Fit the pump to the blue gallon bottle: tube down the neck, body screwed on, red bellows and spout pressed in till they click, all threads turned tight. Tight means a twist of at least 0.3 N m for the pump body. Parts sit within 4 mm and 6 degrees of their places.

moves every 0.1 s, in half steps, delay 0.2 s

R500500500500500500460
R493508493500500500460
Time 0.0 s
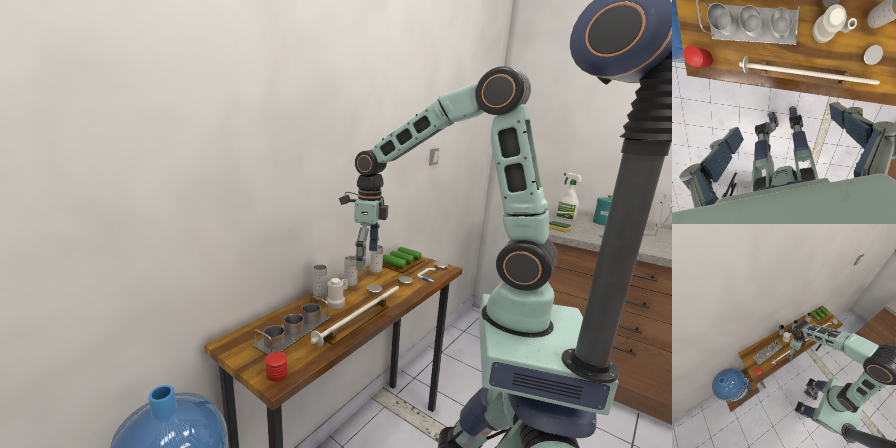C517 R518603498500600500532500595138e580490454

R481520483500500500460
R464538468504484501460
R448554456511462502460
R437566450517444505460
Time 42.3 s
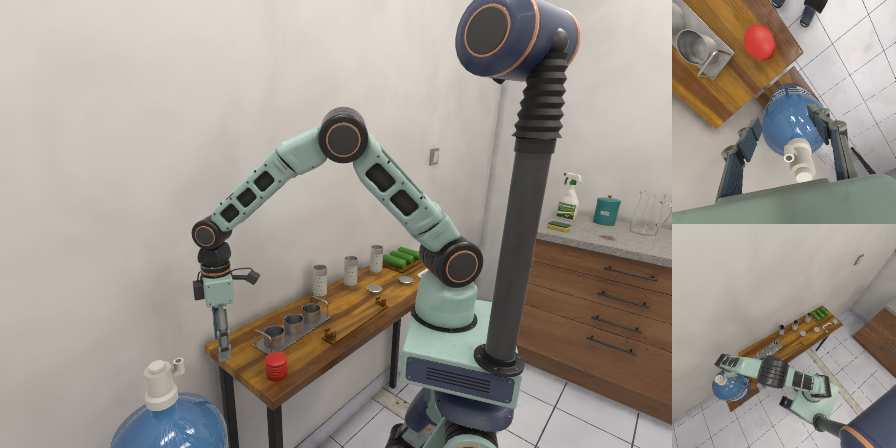C517 R433634445499600500545500411080e502507436

R581534547501484498500
R550538531501492498500
R524526515
R509510505
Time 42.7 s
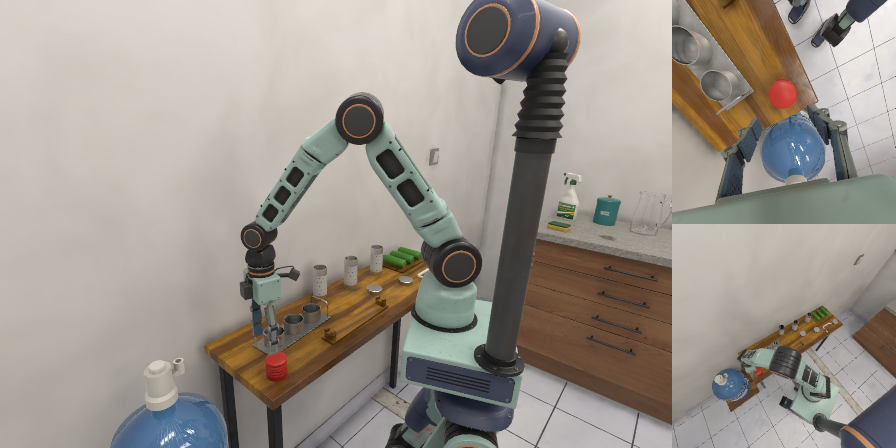C517 R452640456499600500557500418080e507503442

hold
hold
R506522500
R510542501
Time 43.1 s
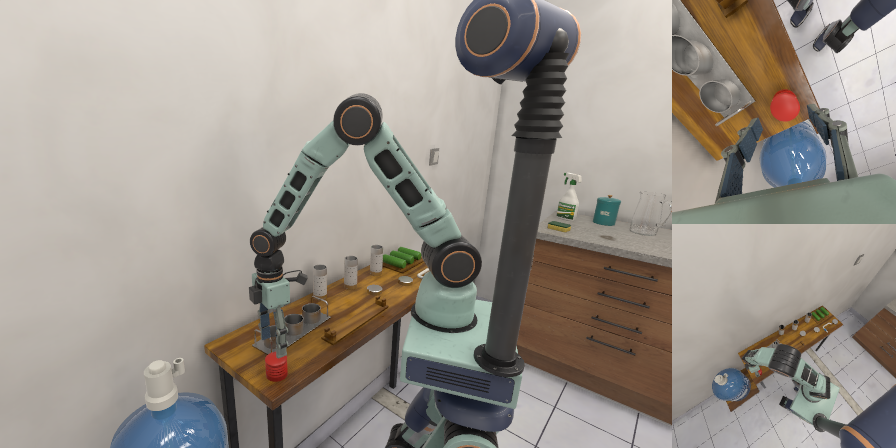C517 R455644458500600500558500419080e506504443

R508552499
R503548500
R503540500
R500528500
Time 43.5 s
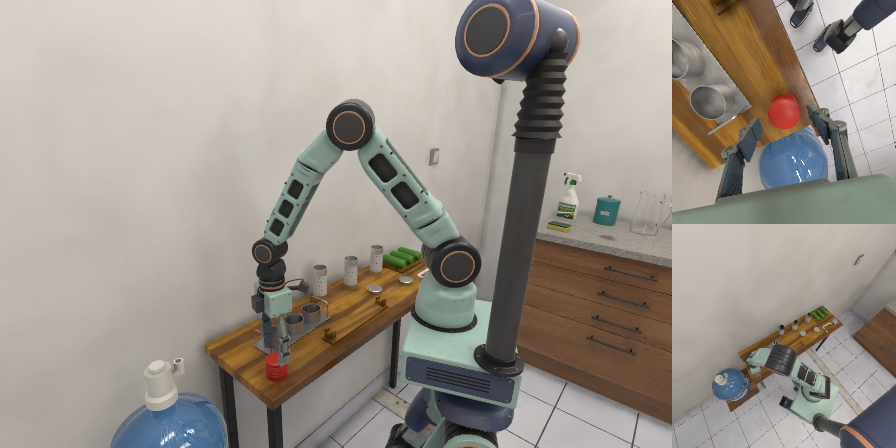C517 R456651458500600500558500418080e502507444

R498518499
R498510499
R500504500
hold
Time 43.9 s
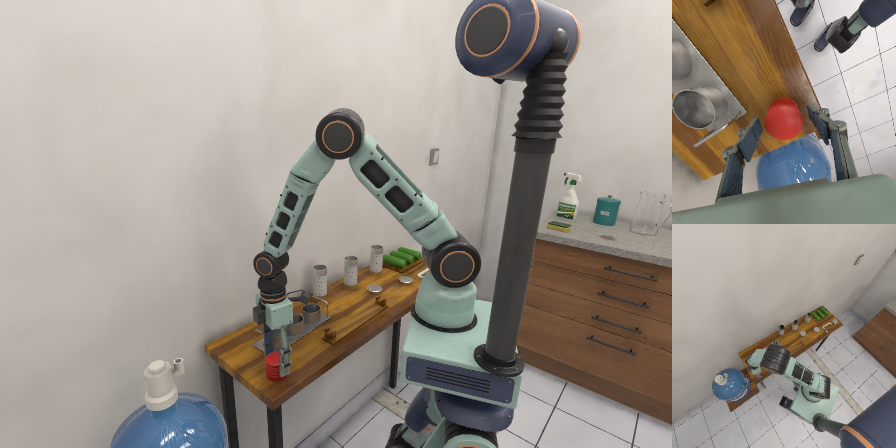C517 R457658458500600500558500418080e497511444

hold
hold
R500500500500498500460
R500500500500498500460
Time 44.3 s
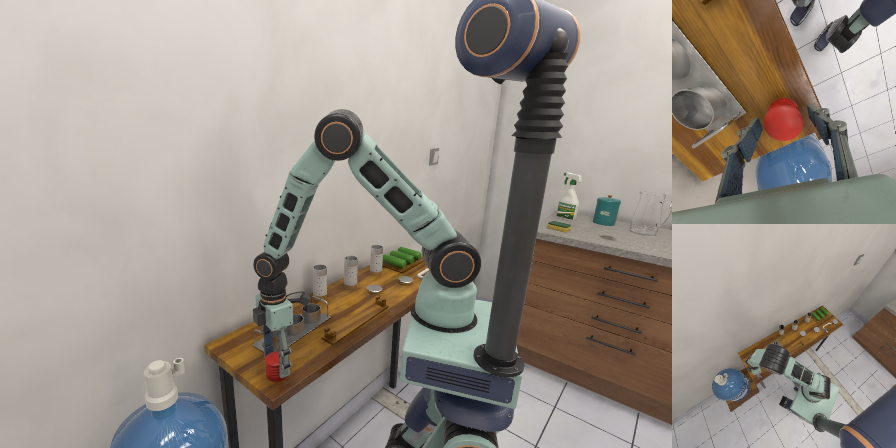C517 R457658458500600500558500418080e497511445

R500500500500500500460
R500500500500502500460
R500500500500500500460
R500500500500500500490
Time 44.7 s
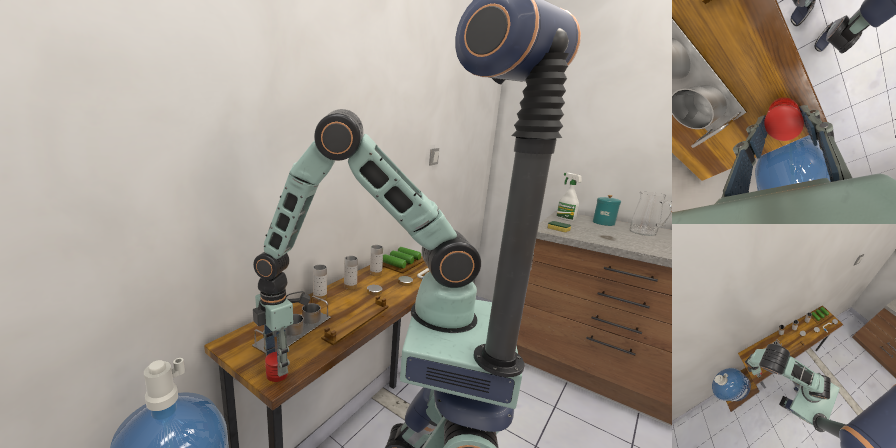C517 R457658458500600500558500419057e497511445

R500500500500500500490
R500500500500500500490
R500488500
R500470500
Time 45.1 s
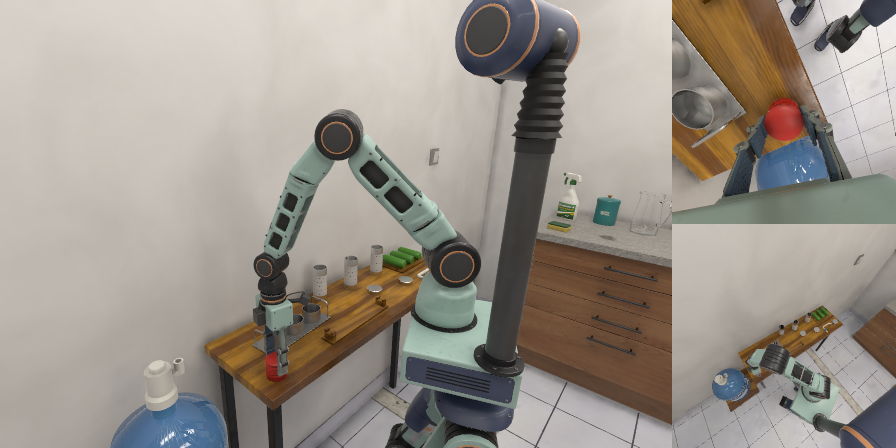C517 R457658458500600500558500419056e497511445

R490448494
R471430482
R448428468e523480480
R432444453498496499500e503498479
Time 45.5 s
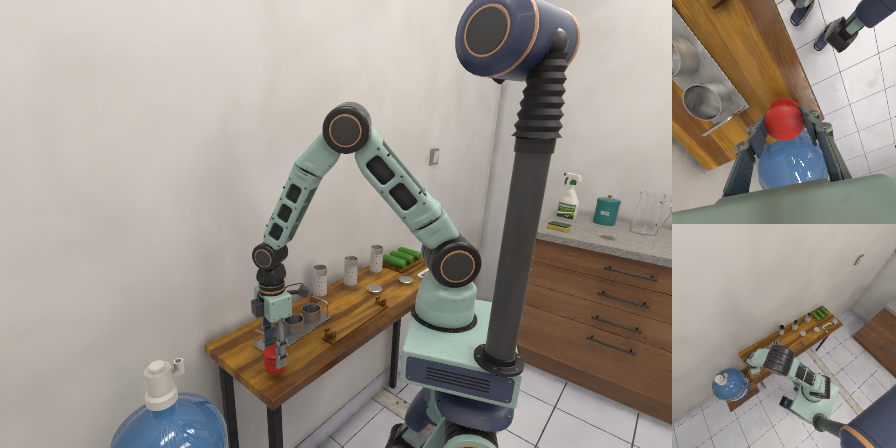C517 R454648456499600500558500419056e503506442

R420458448500494500500e488512474
R416462444500494500500
R417462446500494500500
R417462446499494502500
